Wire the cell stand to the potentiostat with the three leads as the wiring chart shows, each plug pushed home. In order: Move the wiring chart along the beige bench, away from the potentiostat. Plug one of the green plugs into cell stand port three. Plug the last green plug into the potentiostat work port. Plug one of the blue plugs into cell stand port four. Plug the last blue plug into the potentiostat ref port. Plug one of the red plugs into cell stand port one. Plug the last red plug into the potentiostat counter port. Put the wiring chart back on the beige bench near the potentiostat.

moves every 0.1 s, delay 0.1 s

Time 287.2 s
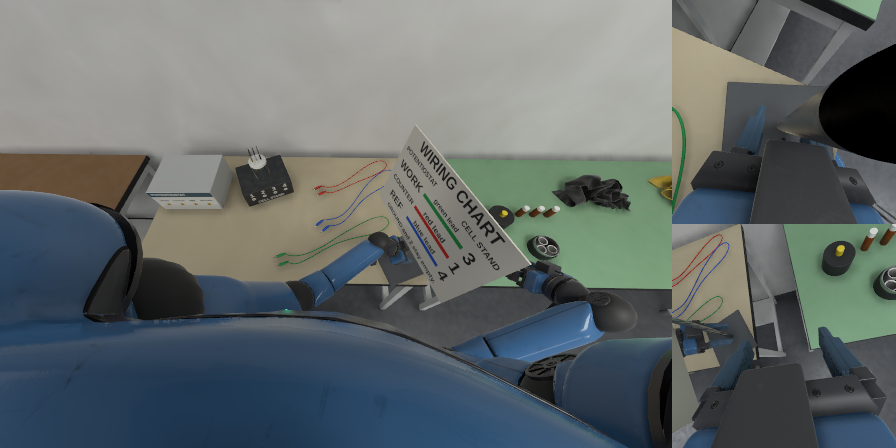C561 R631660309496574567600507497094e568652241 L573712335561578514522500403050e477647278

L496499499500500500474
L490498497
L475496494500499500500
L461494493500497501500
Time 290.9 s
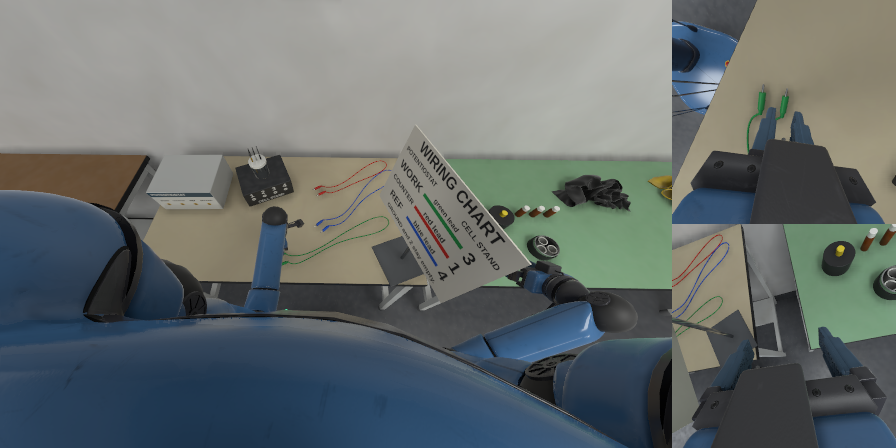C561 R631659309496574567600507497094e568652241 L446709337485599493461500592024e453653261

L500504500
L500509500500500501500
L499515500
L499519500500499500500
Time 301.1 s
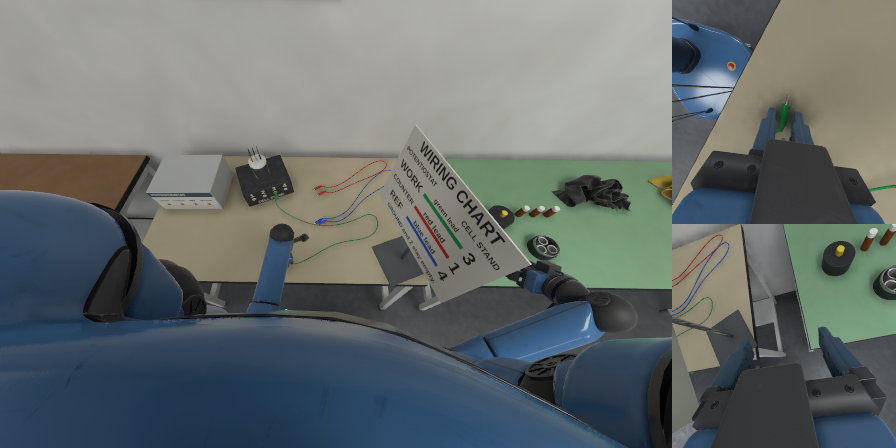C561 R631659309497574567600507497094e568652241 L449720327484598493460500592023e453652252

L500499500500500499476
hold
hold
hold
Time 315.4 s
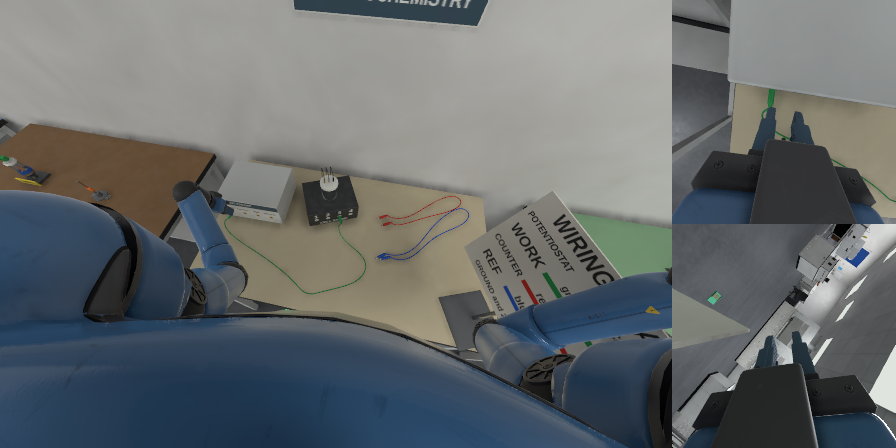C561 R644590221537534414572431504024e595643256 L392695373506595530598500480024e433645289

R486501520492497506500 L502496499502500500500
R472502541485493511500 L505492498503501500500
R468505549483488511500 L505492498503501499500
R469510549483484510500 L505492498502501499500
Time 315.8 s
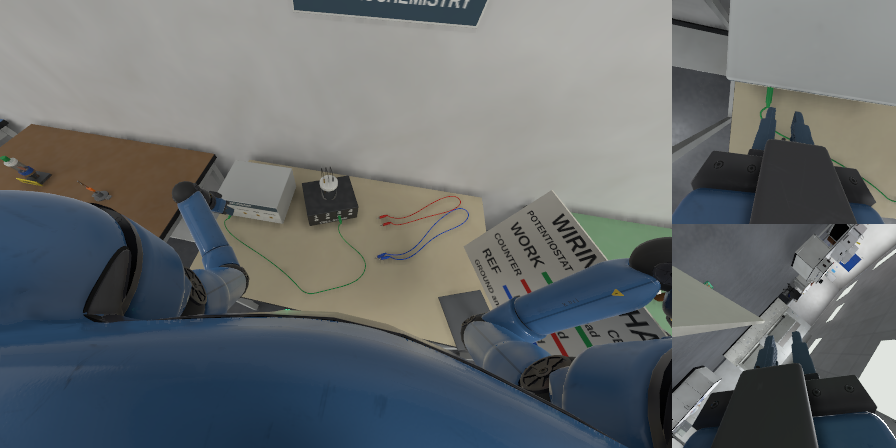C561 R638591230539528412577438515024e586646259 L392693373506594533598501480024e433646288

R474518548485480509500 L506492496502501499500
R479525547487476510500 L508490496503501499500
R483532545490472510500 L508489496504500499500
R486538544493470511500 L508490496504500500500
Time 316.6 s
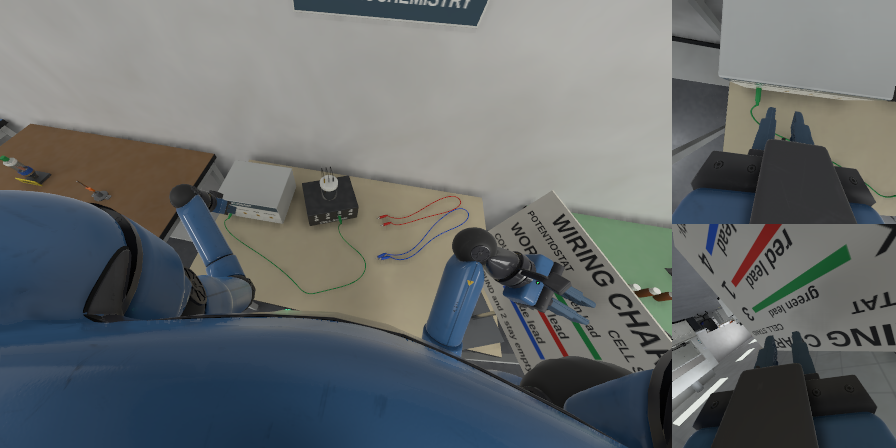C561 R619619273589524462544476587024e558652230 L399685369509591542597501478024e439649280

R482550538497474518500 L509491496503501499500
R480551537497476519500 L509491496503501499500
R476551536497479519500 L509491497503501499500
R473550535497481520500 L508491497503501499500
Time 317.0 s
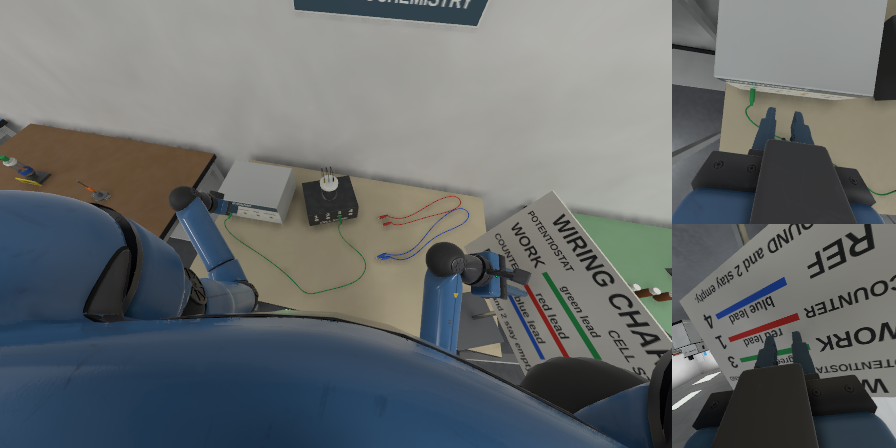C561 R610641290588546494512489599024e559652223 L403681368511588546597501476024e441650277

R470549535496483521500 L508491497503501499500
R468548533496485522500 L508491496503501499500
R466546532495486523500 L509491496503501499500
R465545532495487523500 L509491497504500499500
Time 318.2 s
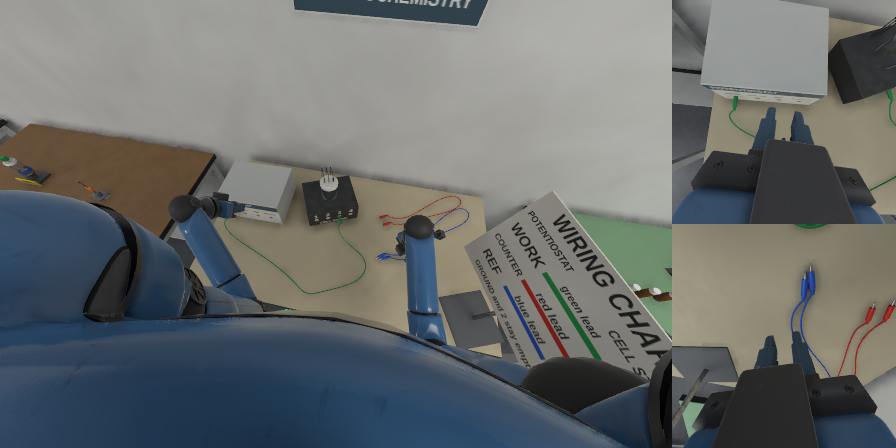C561 R562698330503600500458501591024e559651253 L416668363516579559596501473024e449652266

R475526514494494514500 L513488495505501498500
R485518508497497508500 L511490496504501499500
R493509503499499504500 L506494497502501499500
hold
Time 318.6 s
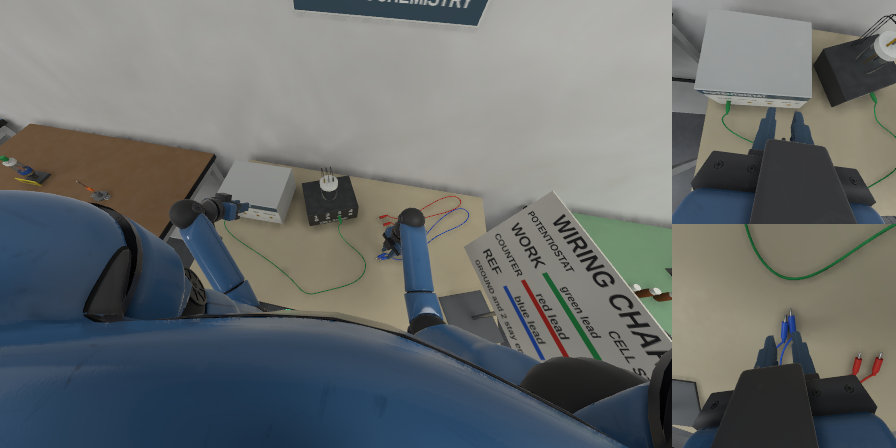C561 R552709335486599491451501587024e559650260 L421664360518575563596500472024e451653263

R500500500
L500500500
R499501500500500500491
R496502499
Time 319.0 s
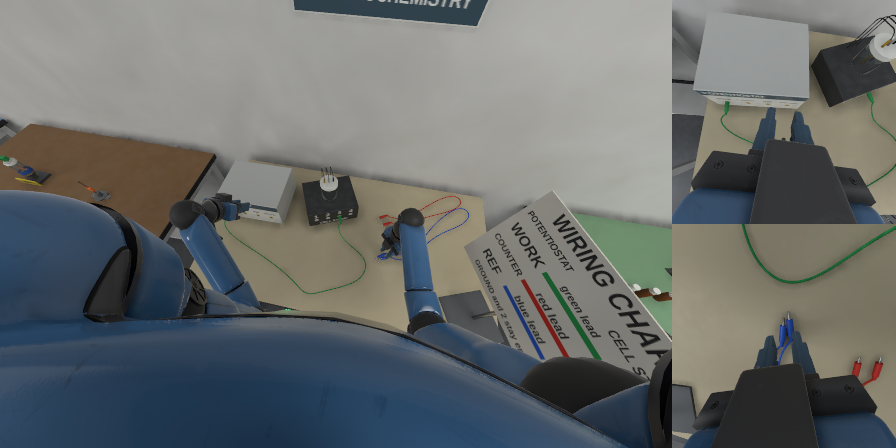C561 R552709335485599491451500587024e559650260 L422663361519575563596500472024e451653263

R491505498500501500500
R483509498501502501500
R478512497501502501500
R479513497500502500500
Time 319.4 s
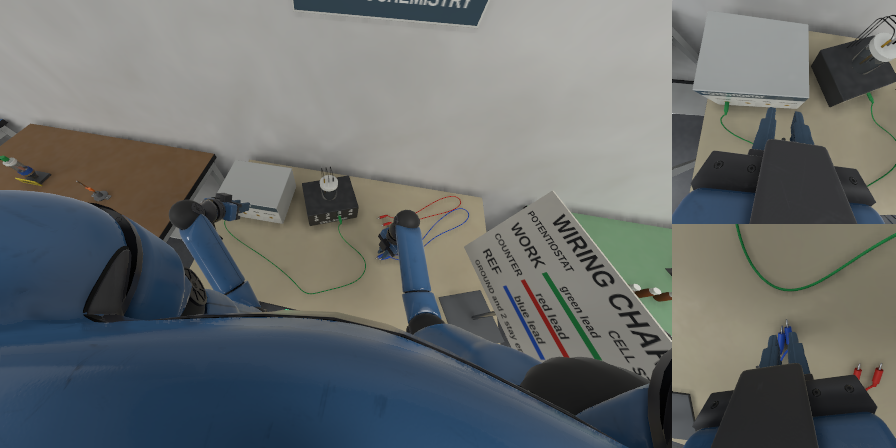C561 R547712335485598492452500588015e558650259 L421663360519575563596500472024e451653263

R483513498
R490512499
R496512500
R499509500
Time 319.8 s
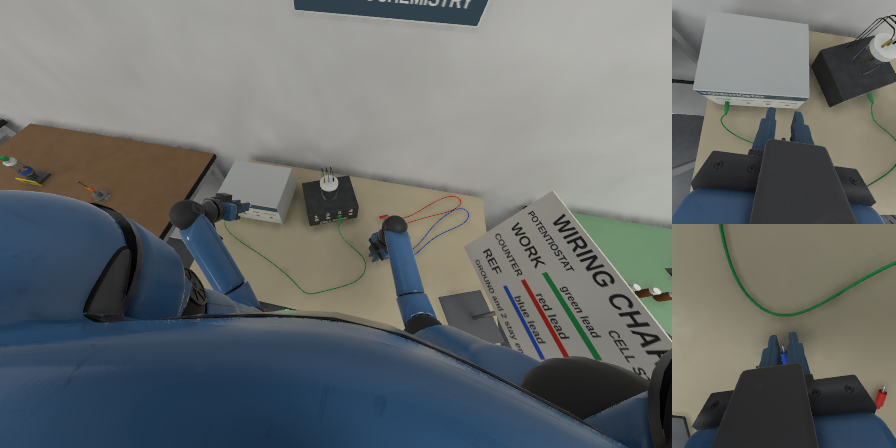C561 R540718333485599492454500589015e557650259 L422664360519575563596500472024e451653263

R500506500
hold
R500501500500501500500
R500501500500501500485
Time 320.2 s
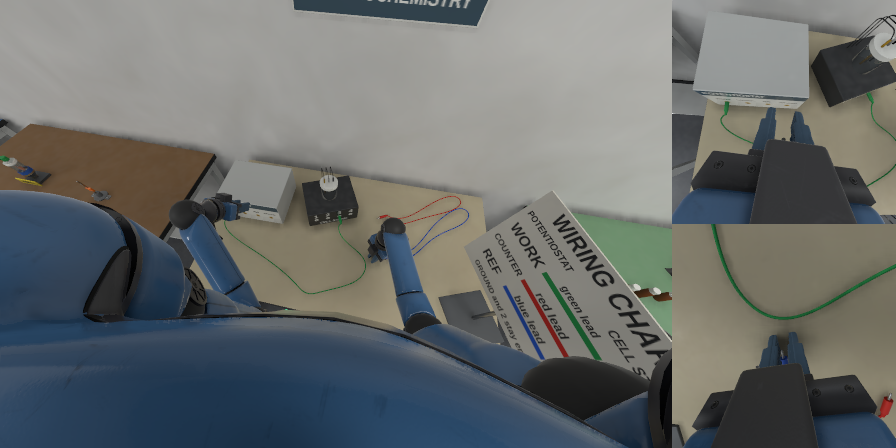C561 R540720334484598492454500589015e557650260 L422663361519575563596500471024e451653263

hold
hold
hold
R500501500
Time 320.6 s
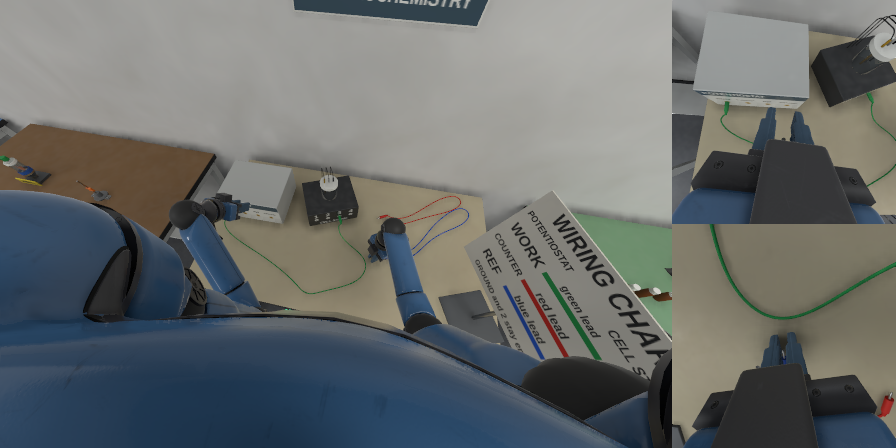C561 R540720334485599492455500589005e557650260 L422663361519575563596500471024e451653263

hold
hold
hold
R496500503
R492500506
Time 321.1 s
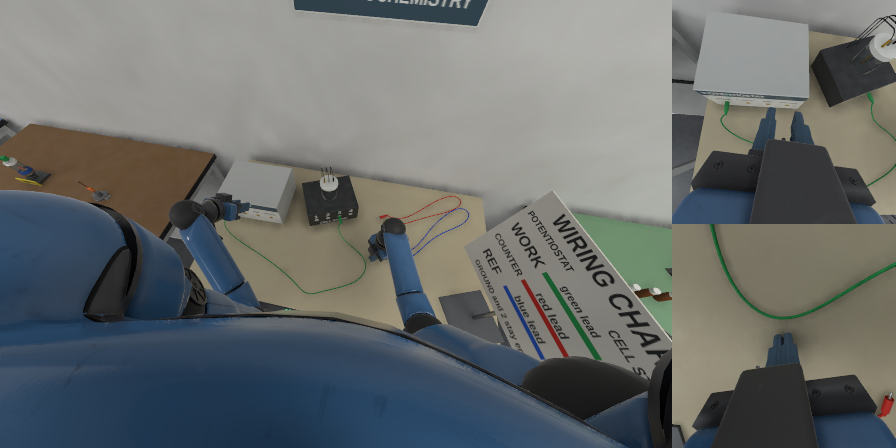C561 R540720334485599492455500589002e557650260 L422663361519575563596500471024e451653263

R490500508
R490500508
hold
R499500501500500500522
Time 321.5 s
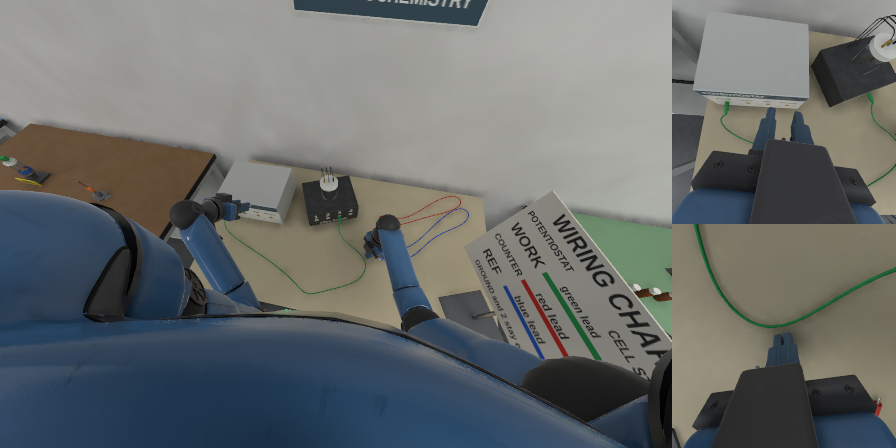C561 R536720337484598492455500589002e556649263 L422663360519575563596500472024e451653263

R500500500
hold
hold
hold
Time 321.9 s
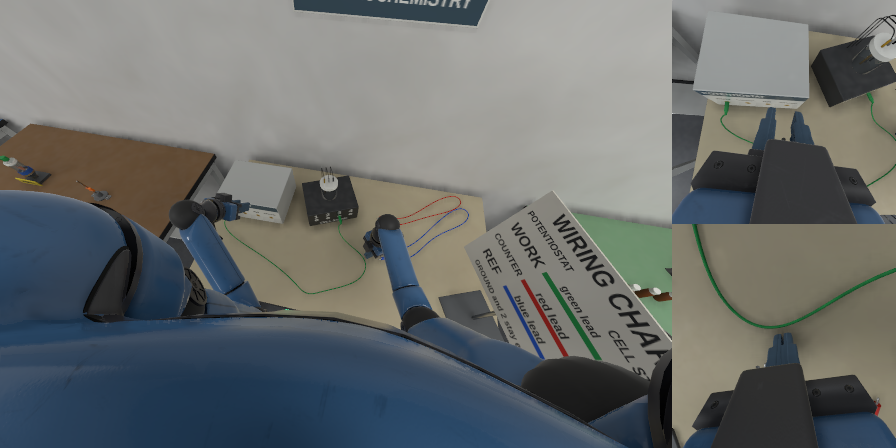C561 R536720337485598492455500589006e555649264 L421663361519575563596500471024e451653263

hold
hold
hold
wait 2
R500500499
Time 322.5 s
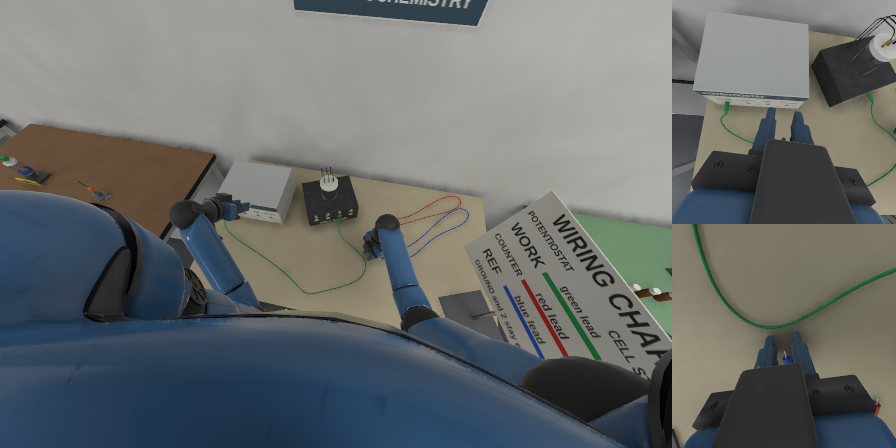C561 R536720337485598492455500589024e555649264 L422663360519575563596500471024e451653263

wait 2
R500495499
R501490500
R504485502
R509483503
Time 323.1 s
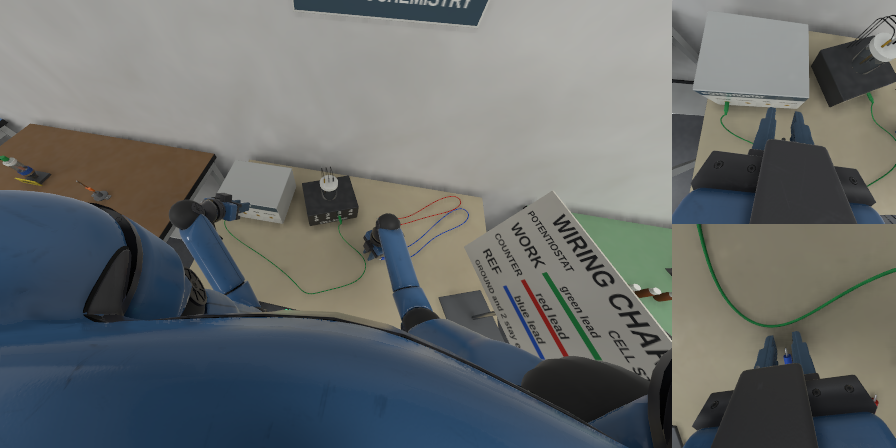C561 R536718337485599492455500589024e556649263 L422663360519575563596500471024e451653263

R515483505
R520485507
R517489506
R512493504
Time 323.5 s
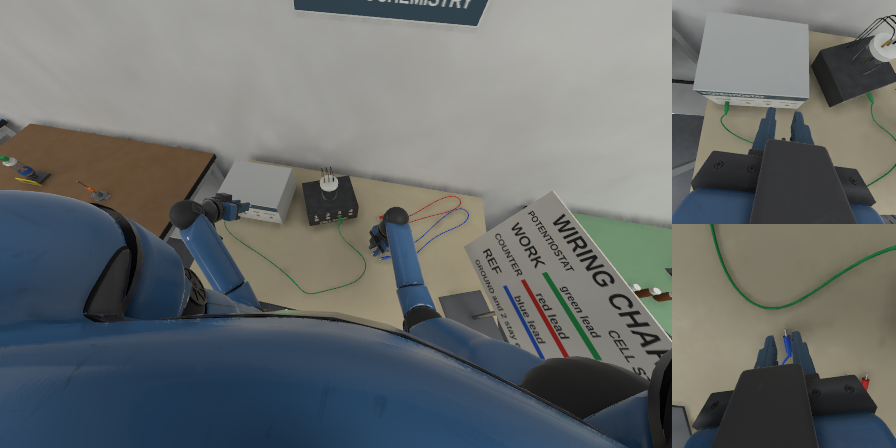C561 R542711339484598492455500589024e557649264 L422663361519575563596500471024e451653263

R506497503
R501499501
hold
hold
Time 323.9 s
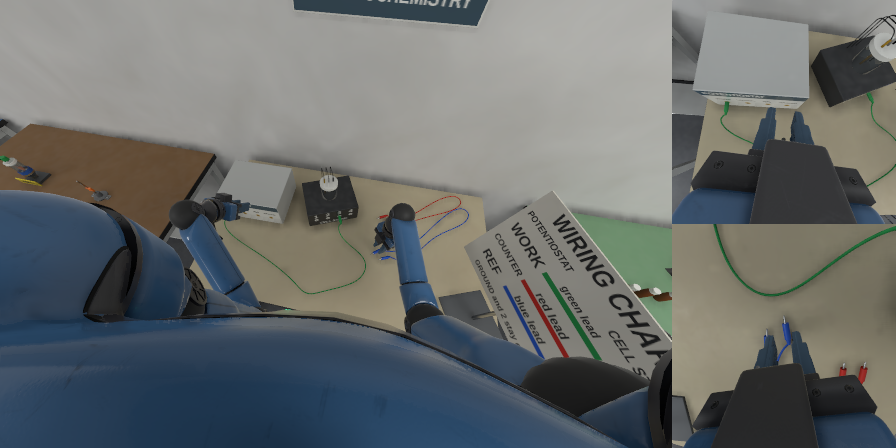C561 R545709340484598492455500589024e558648265 L422663360519575563596500471024e451653263

R501504500
R501509501
R501514502500501500500
R501518503
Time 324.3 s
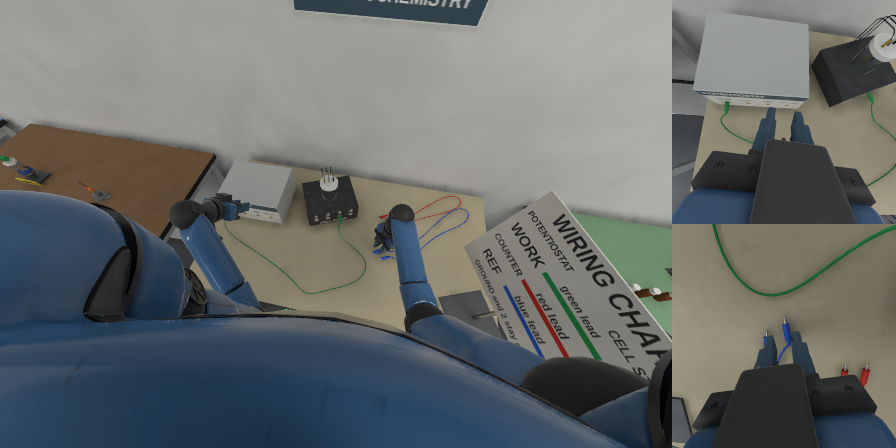C561 R545711341485598492454500589024e558648266 L422663361519575563596500471024e451653263

R501517502500501500500
R501514501
R501510501
R500506500
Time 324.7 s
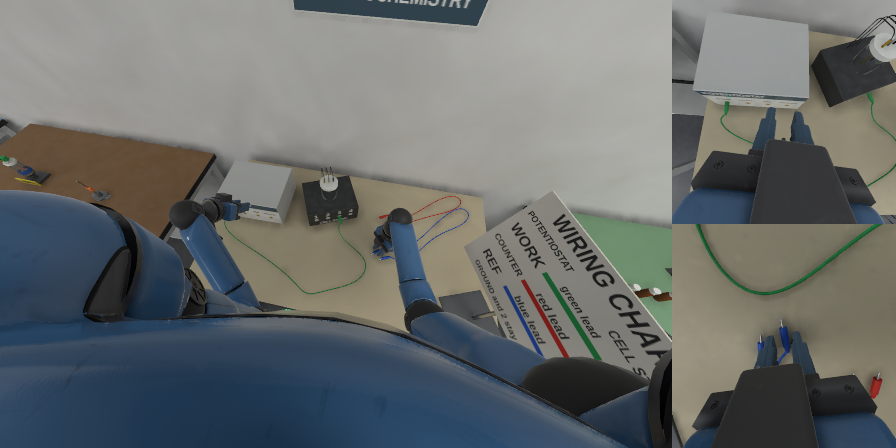C561 R546719341484598492456500590024e558647267 L422663360519575563596500472024e451653263

hold
hold
R500500500501500500476
hold
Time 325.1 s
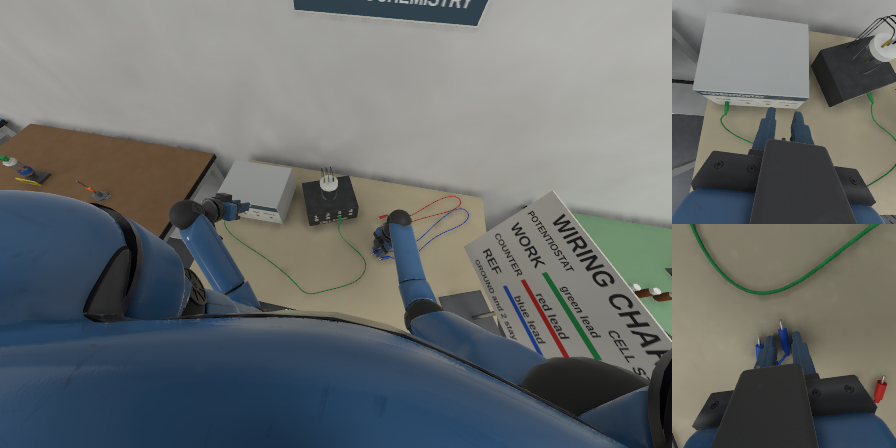C561 R546720341484598492456500590024e558647267 L422663360519575563596500471024e451653263

hold
hold
hold
hold
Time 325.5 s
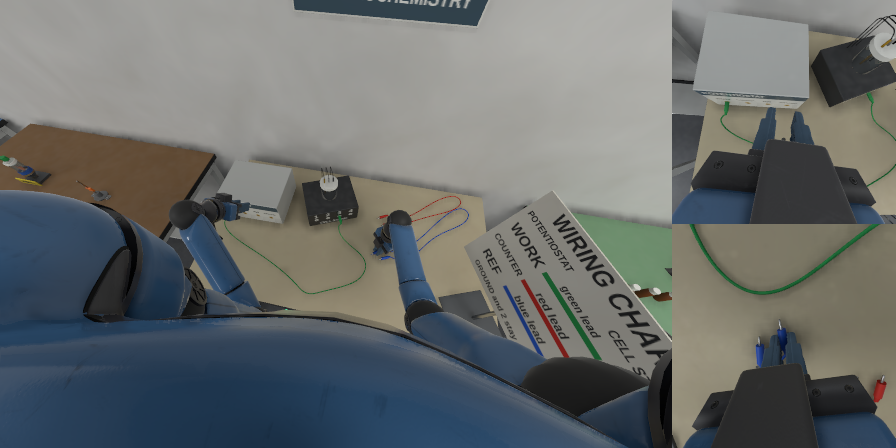C561 R546720341484599493456500590011e558648267 L422663361519575563596500471024e451653263

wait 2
R500495500
R500490501500502500500
R496483504500508500500
R492479508500515500500
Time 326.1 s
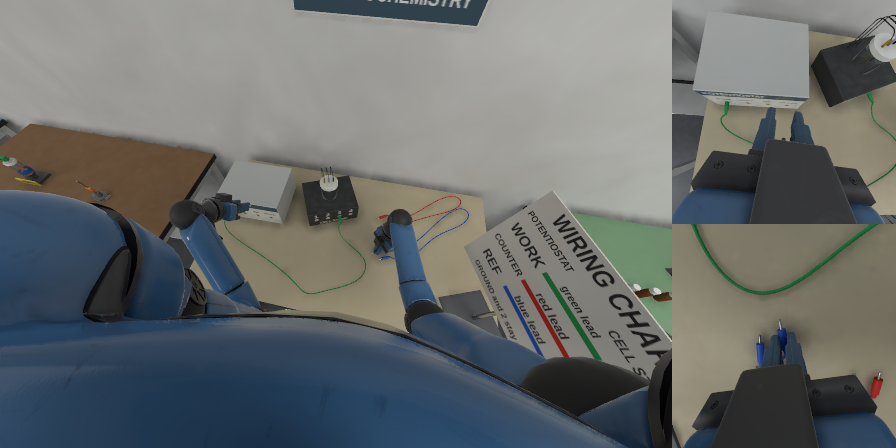C561 R546718342484599493457499590011e558648267 L422663360519575563596500471024e451653263

R488488512500524500500
R485499516499531500500
R483501518500533500500
R483499518500533500500
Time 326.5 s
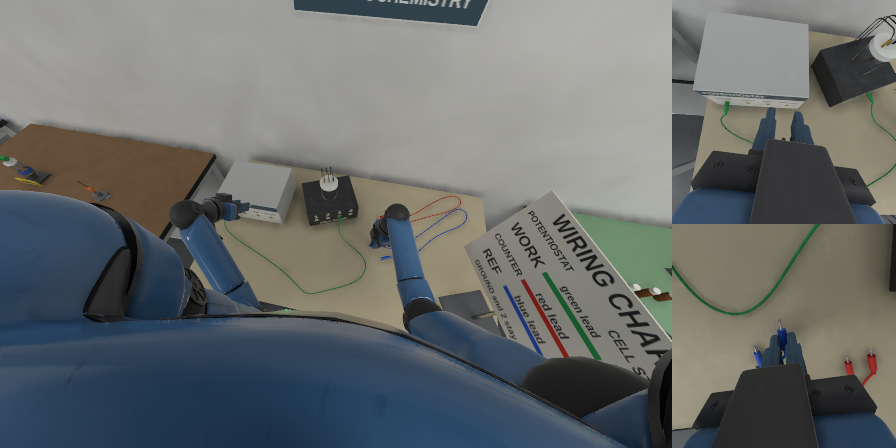C561 R541713347483599498490500600011e557647269 L422663361519575563596500472024e451653263

R484496517500534500500
R484495517501534500500
R484497517501534500500
R484498518500534501500
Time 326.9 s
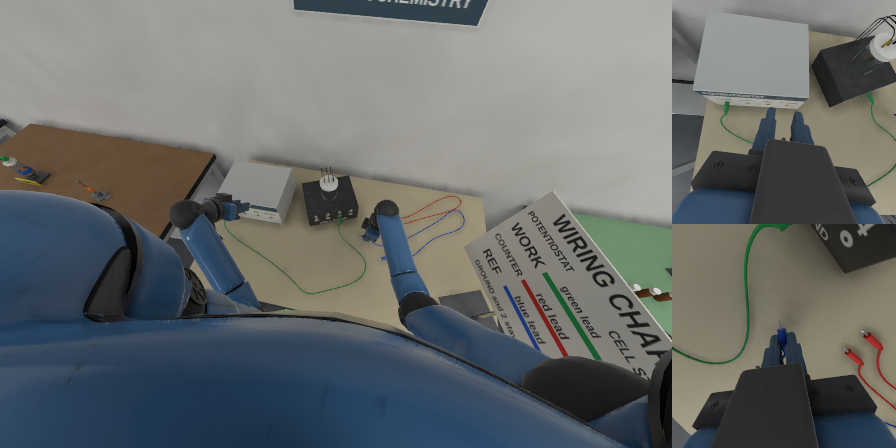C561 R533712355485599507541499591011e554646271 L422663360519575563596500472024e451653263

R484497517500534501500
R485493516500534500500
R485486517500533500500
R485484517500532500500
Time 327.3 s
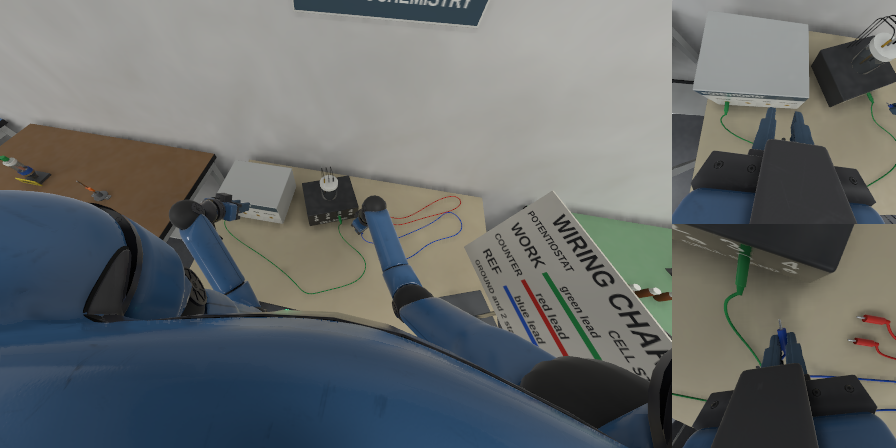C561 R525710363491599515585500553011e549642278 L422663360519575563596500472024e451653263

R487494518500525500500
R490506519500515500500
R495510512500507500500
R499508504
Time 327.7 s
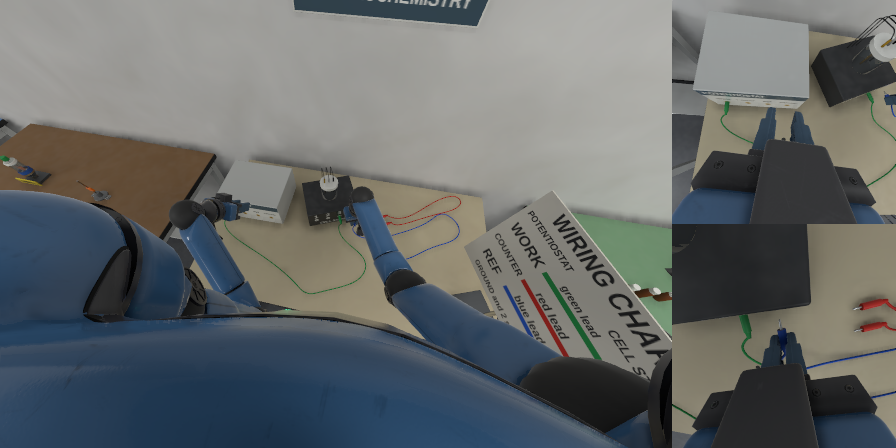C561 R520708371496599516597500524011e545638285 L422663361519575563596500472024e451653263

R501504500
hold
R500500499
hold
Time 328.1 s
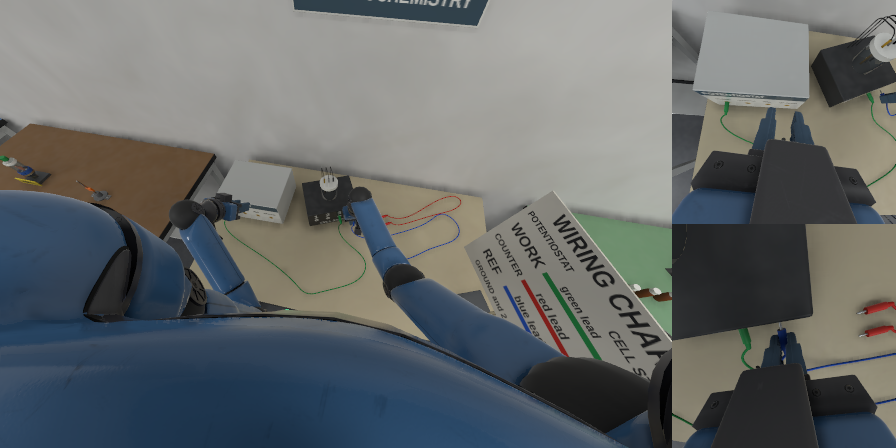C561 R520711371497599517597500523011e544637287 L421663361519575563596500471024e451653263

hold
R499500503500501500500
R499500505
R498499507
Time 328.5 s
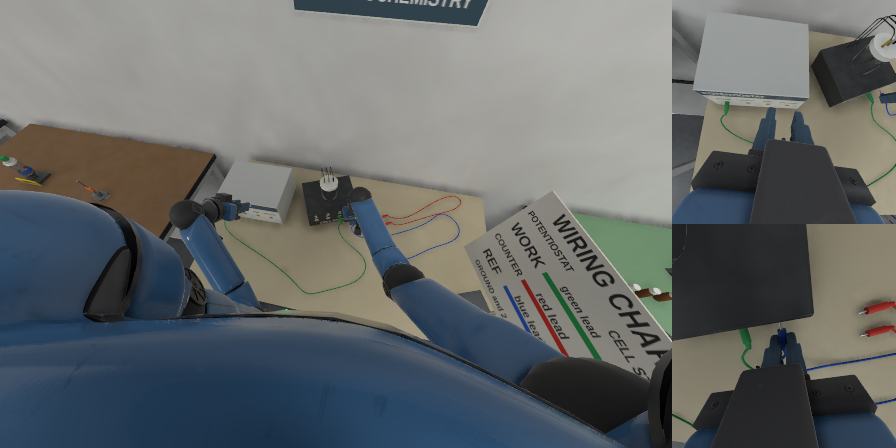C561 R520711372497599517598499522011e544636288 L422663360519575563596500471024e451653263

R498499509
R498499511501500501500
R497499515
R497500517
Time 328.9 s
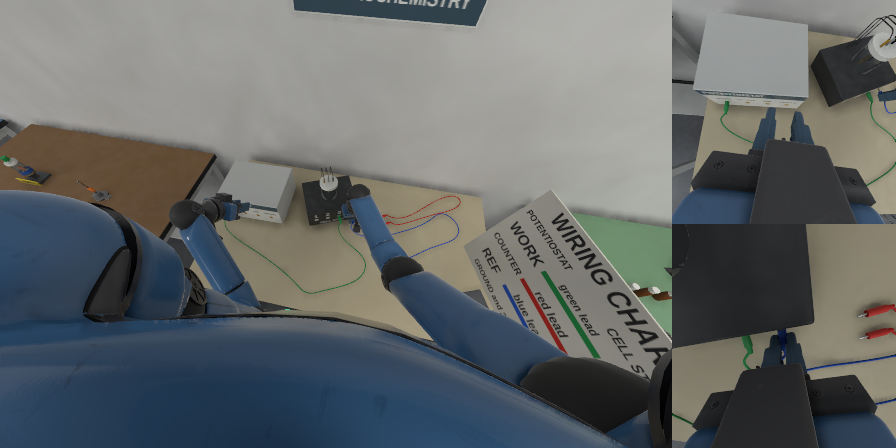C560 R519711375497599515598500522011e543633292 L421663361519575564596500472024e451653264

R497500513
R498500510
hold
hold
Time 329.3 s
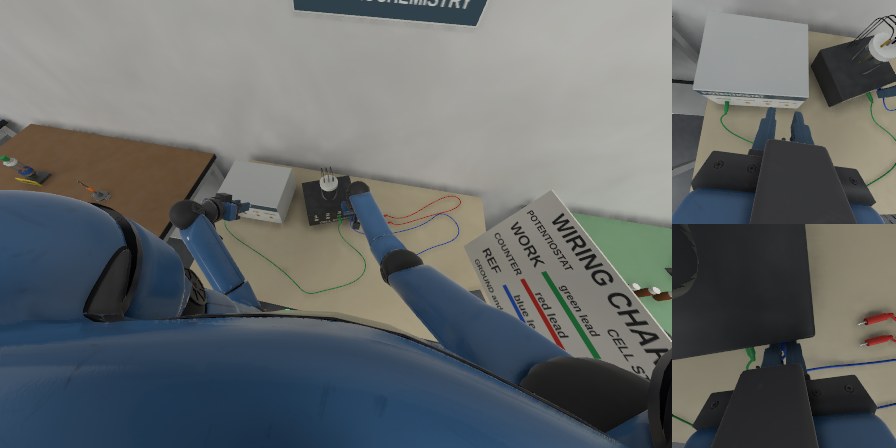C561 R519711377497599515598500522011e542631295 L421663361519575563596500472024e451653264

R498500508
hold
R498500507
R499500503
R500500499
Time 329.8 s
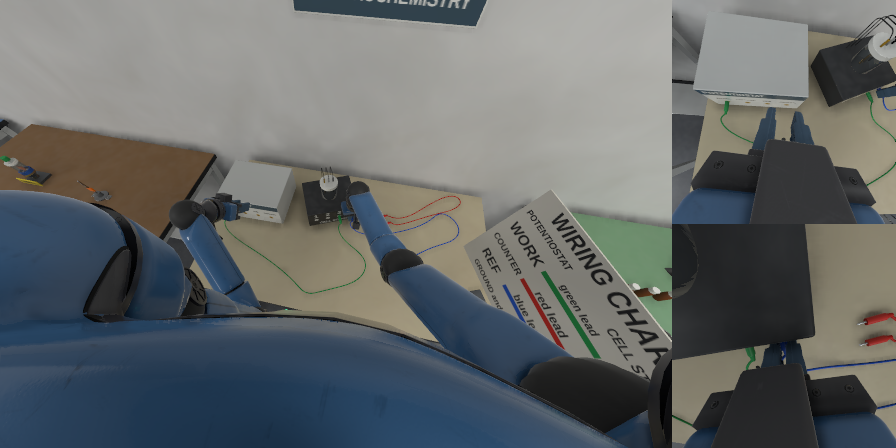C561 R518711377497599516598500522011e542631295 L421663361519575563596500471024e451653264

hold
hold
R499500499
hold
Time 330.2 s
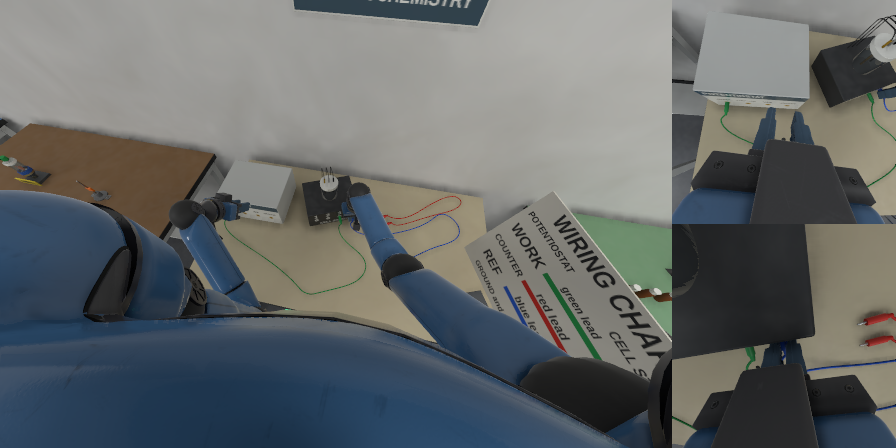C561 R519711376496599517598500522011e543632292 L422663360519575563596500471024e451653263

R500500499500500500513
hold
hold
hold
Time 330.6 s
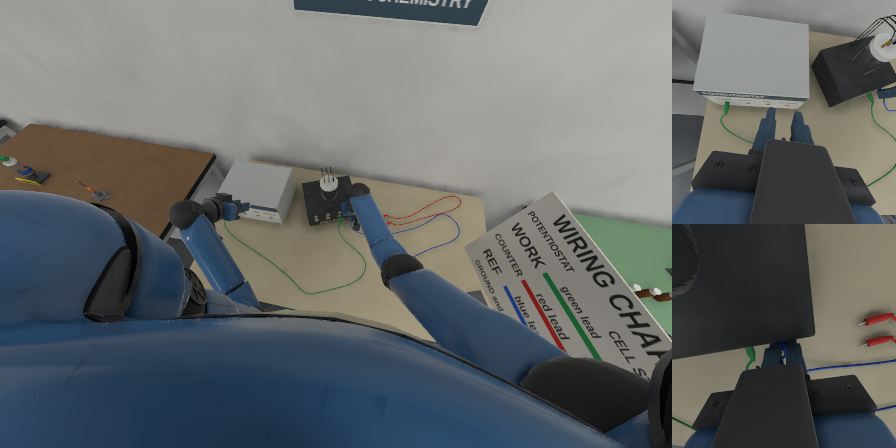C561 R519711376496598517598500522011e543633292 L422664360519575563596500471024e451653263

hold
hold
hold
hold
hold
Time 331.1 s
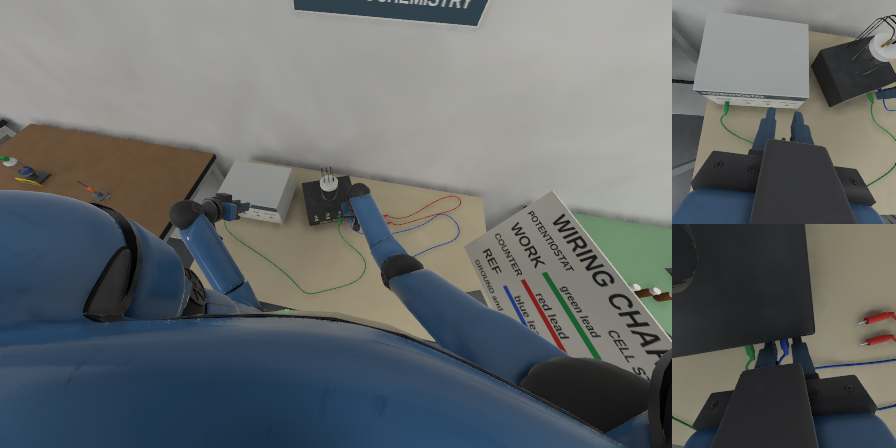C561 R519711376496598517598500522024e543633292 L422663360519575563596500471024e451653263

R500496499
R501491496502499501500
R504484491503496501500
R508480484504491501500
